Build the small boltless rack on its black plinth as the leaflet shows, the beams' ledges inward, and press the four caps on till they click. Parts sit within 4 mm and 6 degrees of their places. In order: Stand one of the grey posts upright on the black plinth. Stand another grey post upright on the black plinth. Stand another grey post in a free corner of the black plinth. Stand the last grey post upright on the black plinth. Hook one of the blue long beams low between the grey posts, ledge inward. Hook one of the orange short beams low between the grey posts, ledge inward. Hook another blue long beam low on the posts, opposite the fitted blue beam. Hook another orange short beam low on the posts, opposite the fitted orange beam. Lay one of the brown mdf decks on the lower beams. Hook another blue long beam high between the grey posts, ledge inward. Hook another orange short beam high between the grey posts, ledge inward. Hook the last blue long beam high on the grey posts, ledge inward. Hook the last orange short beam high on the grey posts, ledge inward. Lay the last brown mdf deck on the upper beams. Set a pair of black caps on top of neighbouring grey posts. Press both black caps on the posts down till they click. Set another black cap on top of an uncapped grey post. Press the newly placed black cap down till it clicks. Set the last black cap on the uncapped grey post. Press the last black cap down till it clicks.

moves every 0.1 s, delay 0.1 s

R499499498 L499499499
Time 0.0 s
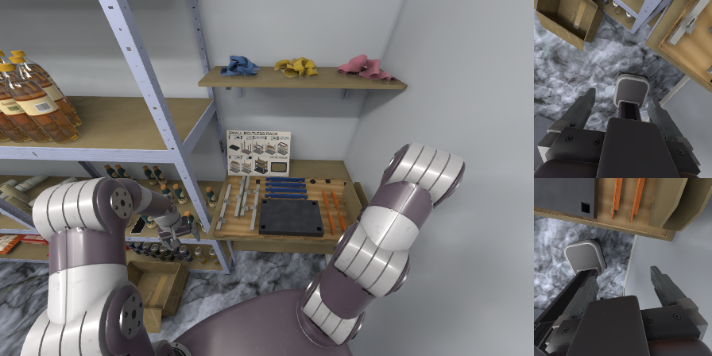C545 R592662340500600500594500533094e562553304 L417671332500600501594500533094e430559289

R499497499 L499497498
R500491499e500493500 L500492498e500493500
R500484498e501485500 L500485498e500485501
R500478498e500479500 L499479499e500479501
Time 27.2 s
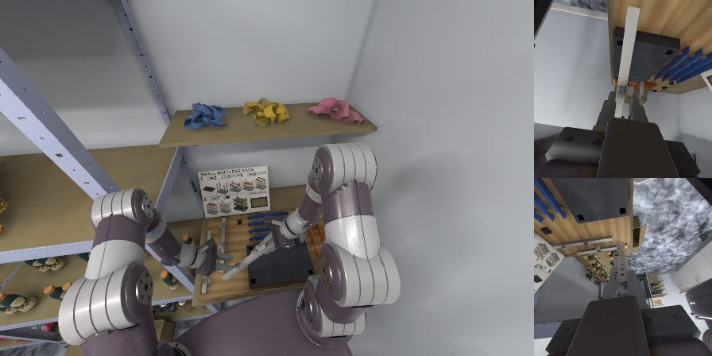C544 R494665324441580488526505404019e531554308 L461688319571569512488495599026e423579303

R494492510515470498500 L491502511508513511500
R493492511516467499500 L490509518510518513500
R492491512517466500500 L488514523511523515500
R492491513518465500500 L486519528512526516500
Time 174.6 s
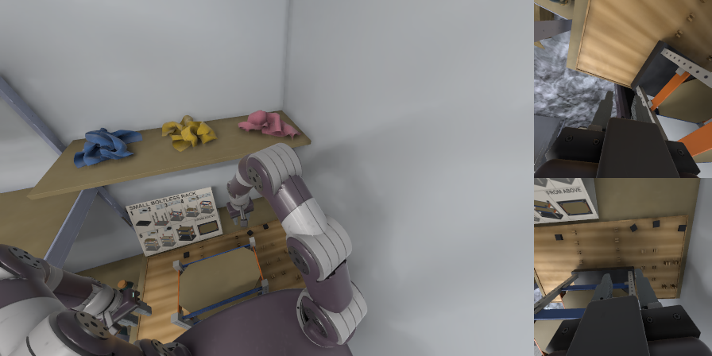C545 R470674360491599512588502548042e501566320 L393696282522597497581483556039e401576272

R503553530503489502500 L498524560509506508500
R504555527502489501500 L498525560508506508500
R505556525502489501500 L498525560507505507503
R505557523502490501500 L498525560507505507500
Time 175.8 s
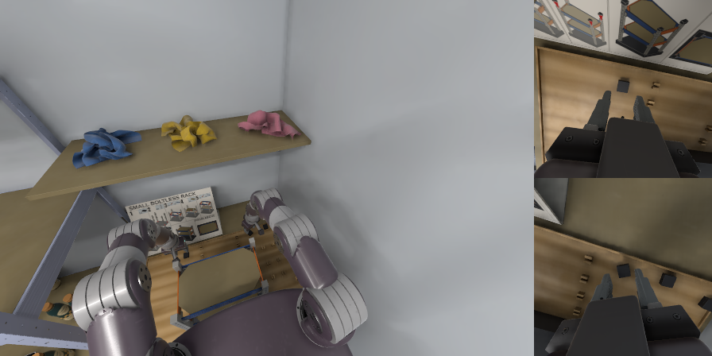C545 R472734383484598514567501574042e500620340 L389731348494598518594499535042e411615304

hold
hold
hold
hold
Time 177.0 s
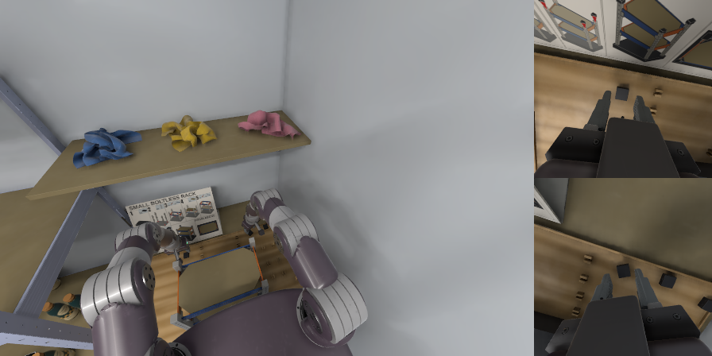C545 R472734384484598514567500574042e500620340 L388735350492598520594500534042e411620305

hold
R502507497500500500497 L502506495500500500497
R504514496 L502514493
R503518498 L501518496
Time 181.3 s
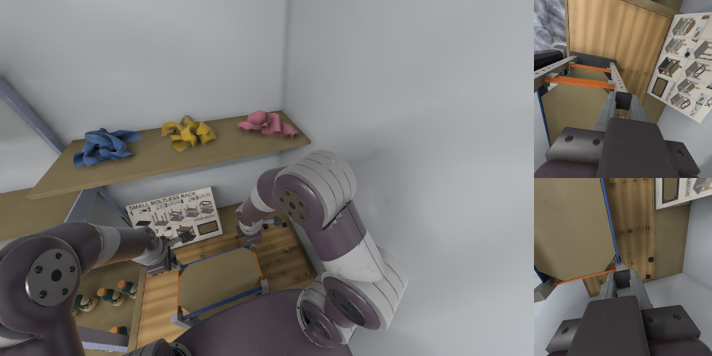C545 R482661331491598518466480592026e515548291 L417661309492598518465480592026e438549259

hold
hold
L501500499
hold
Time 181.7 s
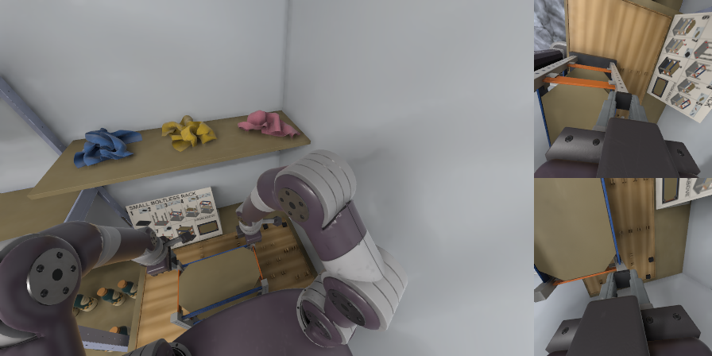C544 R482661331491598518466480592026e515548292 L417661309492598519465480591026e438549259

hold
hold
hold
R501503499501500499500 L500503500500500499500
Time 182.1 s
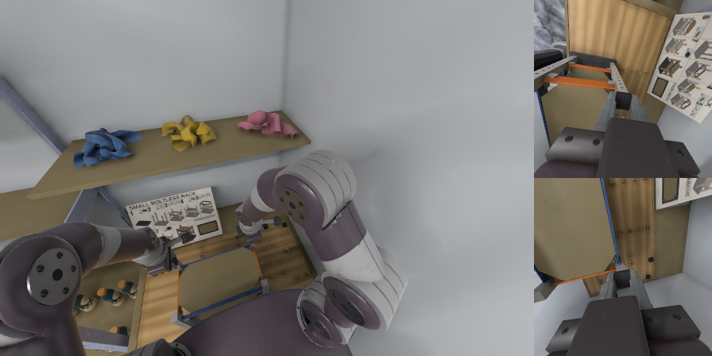C544 R482661331491598518466480592026e515548292 L417661309492598518465480592026e438549259

R501507500 L499507500501500499500
R501507500 L499507500501500499500e495502508
R501505500e498501503 L500504500e496499509
R501503500 L501502501e497499507
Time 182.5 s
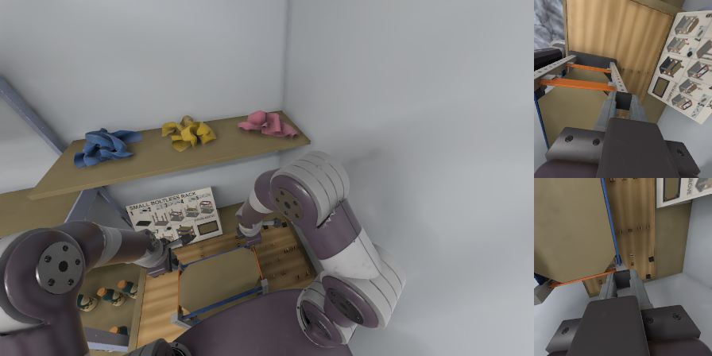C544 R482664331492598519466480592026e514550293 L417665309493598519465480591026e436550262

R502501501e500502501 L502501500e499499505
R503499502e501502500 L503499502e499498505
R503499503e502502500 L503499503e499498506
R503500502496501502500 L503500502496500502500
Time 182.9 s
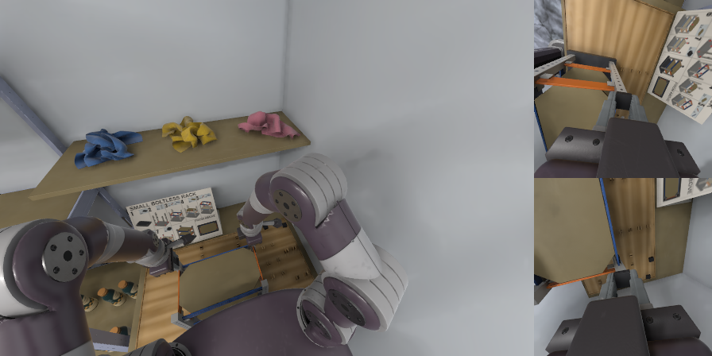C544 R483665333492598519466480592026e514551294 L417665310493598519465480591026e435550265

R502501501492501504500 L502501501491500504500
R501502501489500505500 L501502501489500505500
R501502501488500505500 L500503500489500506500
R500502500489500506500 L500502499489500506500
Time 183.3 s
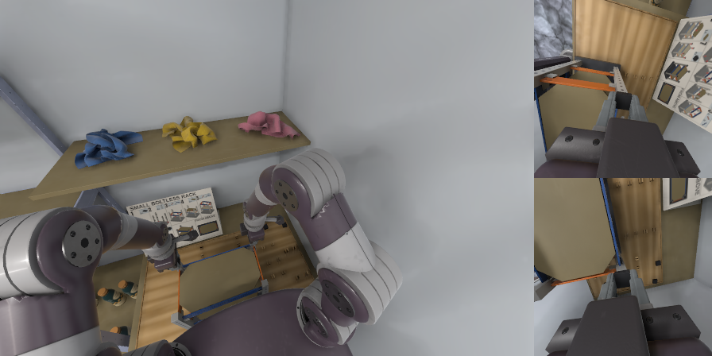C544 R483666333487599506467490594026e514552297 L418666311488599507466490593026e436551269

R500503498490500506500 L500502498489500506500
R500503497494500504500 L500503498493500504500
R500504497 L501504498
hold
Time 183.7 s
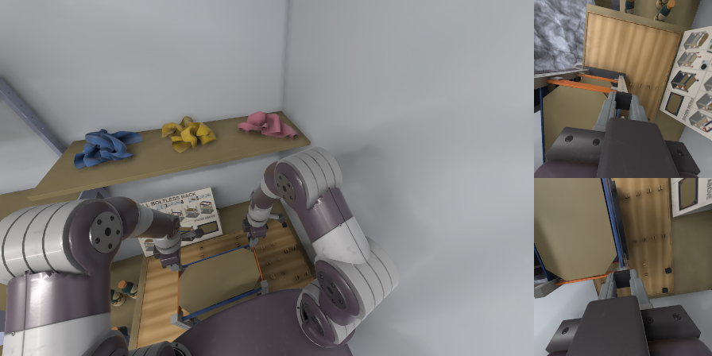C545 R483667333480598495468499595026e515554302 L417668310481598494466499594026e437554275

hold
L500502499
L500502500500500499500
hold
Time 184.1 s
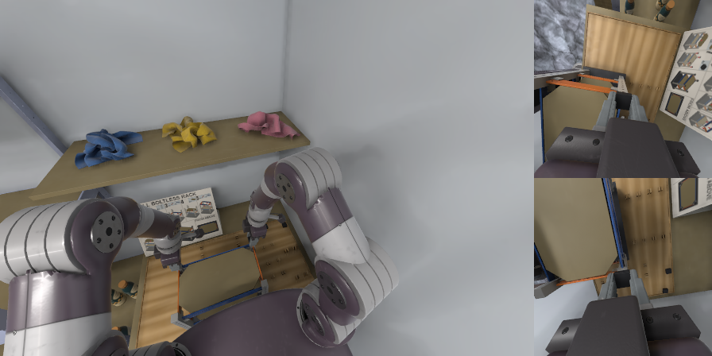C544 R483667333480598495468498595026e515554303 L417668310481598494466499594026e437554275

hold
R501506499 L500506499
R501510499 L500510498
R501513499 L501513498
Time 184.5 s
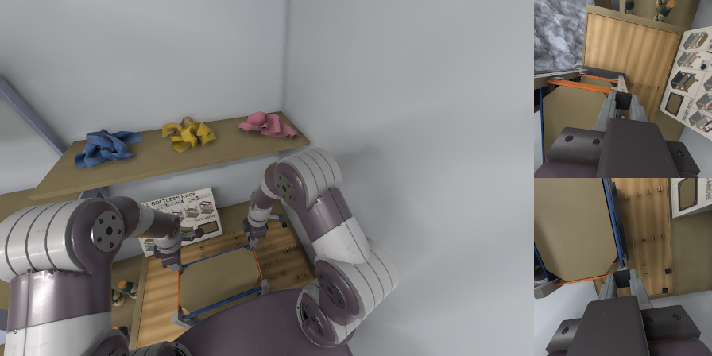C544 R482667333480598495468498595026e515555304 L417668311481598495466499594026e437555276

R500515500 L500516499
R500516500 L499516500
R499517500 L499517500
hold
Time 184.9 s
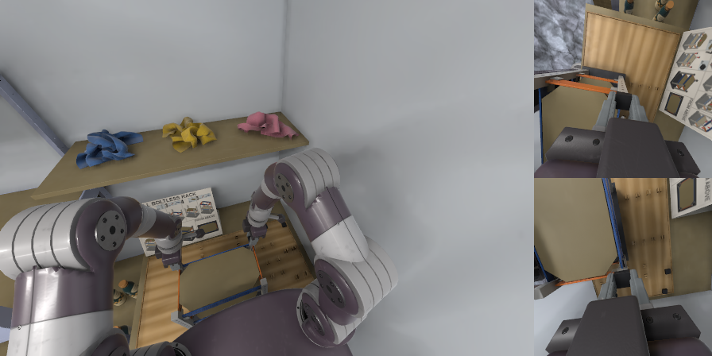C544 R482668335479598496468497595027e514555306 L417669312481598495466498594027e436555279

R499514500 L498513501
R500506500 L498506500
R500501499 L499501499
R500500499
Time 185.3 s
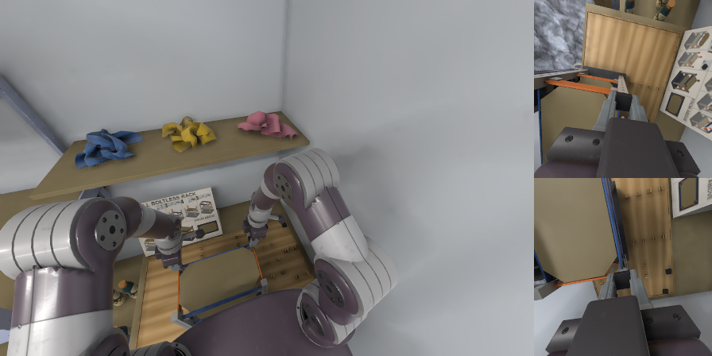C544 R483668333480598495468498595026e515555304 L417669310481598494466499594026e437555276

L500500499
hold
hold
hold
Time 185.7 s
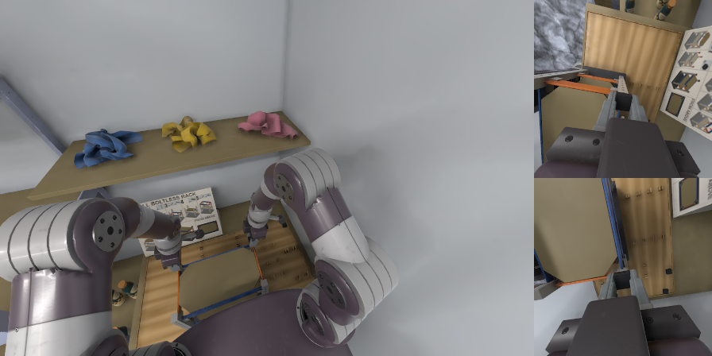C544 R483668333480598495468498595026e515555303 L417669310482598494466499594026e437555275

R500499499499500499514 L501499499500500500514
hold
L500499499
hold
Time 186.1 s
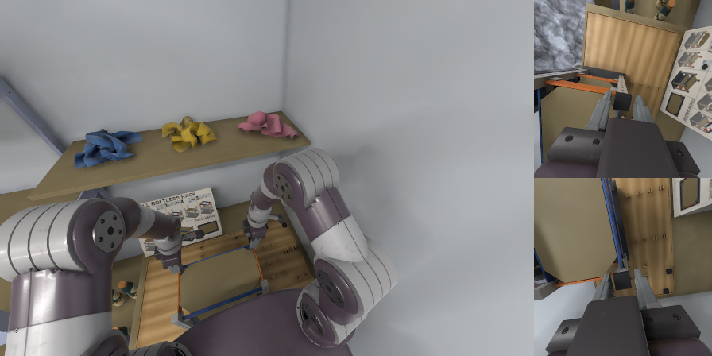C544 R483668333481598494468499595040e515555303 L418669310481598494466499594040e437555275

R501498499 L501498498
R501489499501500499500 L501489498500500499500
R501481499501500498500 L501481499501500498500
R500485498502500493500 L500485499502500493500
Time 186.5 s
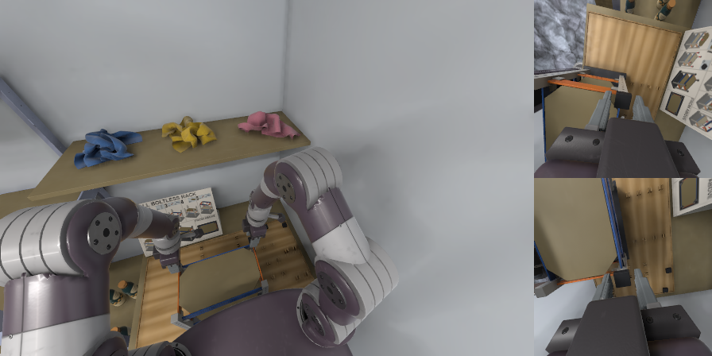C545 R483664332482598495468499595040e516552300 L418665310483598495466499594040e438552272

R500494498504500488500 L500494498503500488500
R499500499504500488500 L499499499504500488500
R499500500503500490500 L498500500504500491500
R501500500502500494500 L500500500502500495500
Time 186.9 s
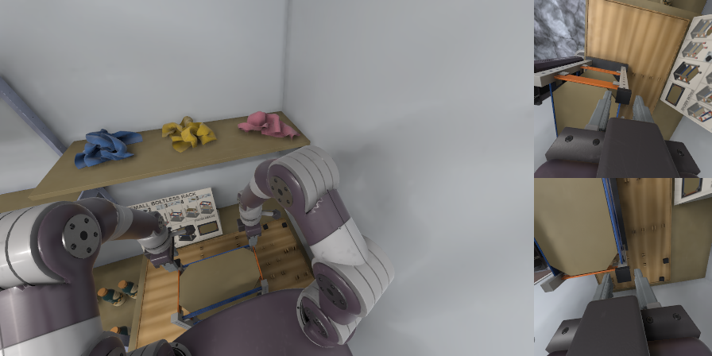C544 R483663332498600500468500595040e512552299 L417663310498600500466499594040e434551270

hold
hold
R502499499500500501460 L502499498500500500460
hold
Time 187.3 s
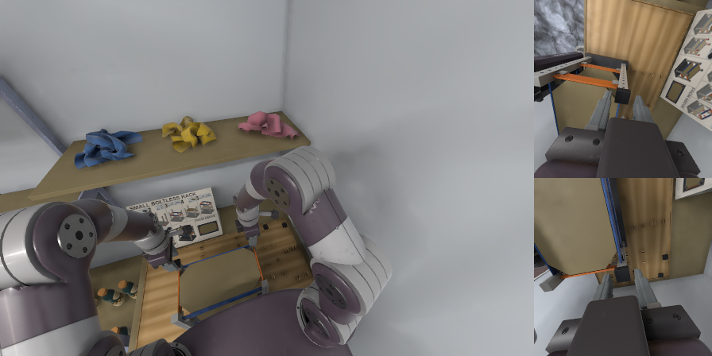C544 R483663332500600501467499595036e511552299 L417663310500600501466499594023e433551270

L500500499
hold
R500500499
R501503499 L501503499
